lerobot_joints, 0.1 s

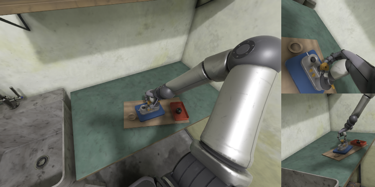R joints 154 43 -13 121 19 10 -65, 452 -295 104, 0 1 -100, 100 7 0, 21, tips 12 21 105, 20 54 105, 5 54 105, -8 35 47. Torso joints 774. Base. Head -30 48. Camera 118 -43 646, 58 -33 -74, -50 -87 0
{"j1.pos": 153.7, "j2.pos": 42.8, "j3.pos": -13.4, "j4.pos": 120.7, "j5.pos": 18.7, "j6.pos": 9.9, "j7.pos": -65.3, "grip.pos": 25, "thumb_x.pos": 11.8, "thumb_y.pos": 21.2, "thumb_z.pos": 104.7, "index_x.pos": 19.7, "index_y.pos": 54.1, "index_z.pos": 104.9, "middle_x.pos": 5.0, "middle_y.pos": 54.5, "middle_z.pos": 105.5, "ring_x.pos": -8.2, "ring_y.pos": 35.4, "ring_z.pos": 47.0, "t1.pos": 774.4, "forward.pos": 0.0, "left.pos": 0.0, "turn_left.pos": 0.0, "pan.pos": -30.0, "tilt.pos": 48.1}

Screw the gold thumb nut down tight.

{"j1.pos": 146.9, "j2.pos": 28.9, "j3.pos": -5.3, "j4.pos": 124.9, "j5.pos": 50.3, "j6.pos": 33.8, "j7.pos": -46.6, "grip.pos": 7, "thumb_x.pos": 14.5, "thumb_y.pos": 38.1, "thumb_z.pos": 100.3, "index_x.pos": 18.8, "index_y.pos": 49.3, "index_z.pos": 103.0, "middle_x.pos": 4.5, "middle_y.pos": 45.6, "middle_z.pos": 102.5, "ring_x.pos": -8.2, "ring_y.pos": 36.1, "ring_z.pos": 46.3, "t1.pos": 774.4, "forward.pos": -0.1, "left.pos": 0.0, "turn_left.pos": 0.0, "pan.pos": -29.9, "tilt.pos": 48.1}
